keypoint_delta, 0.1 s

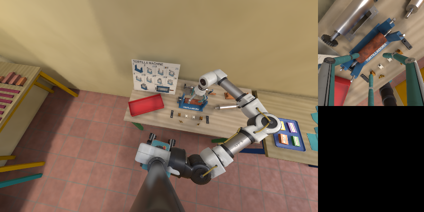R 299 850 389, 0 100 -1, 13 -1 -99, 86, tips 0 -49 200, 43 25 199, -43 24 200. Base. Camera 1017, 0 93 36, 100 0 0

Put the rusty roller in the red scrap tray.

R513546512530499507473501498t500500500i500500500m500500500 B500500500
